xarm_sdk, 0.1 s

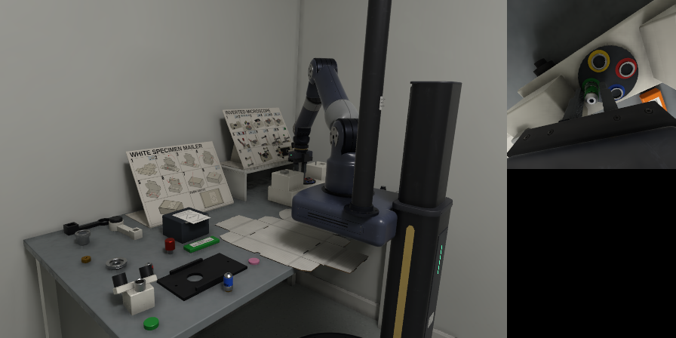R 479 -336 866, 0 0 -100, -24 -97 0, 32. Base. Camera -442 996 1265, 66 -72 -22, -74 -68 2
arm.set_servo_cartesian([478.9, -335.6, 866.2, 180.0, 0.1, -14.1])
arm.set_gripper_position(244)
base.move(0.0, 0.0, 0.0)

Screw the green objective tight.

arm.set_servo_cartesian([478.6, -336.0, 866.5, 180.0, 0.1, 13.9])
base.move(0.0, -0.1, 0.0)
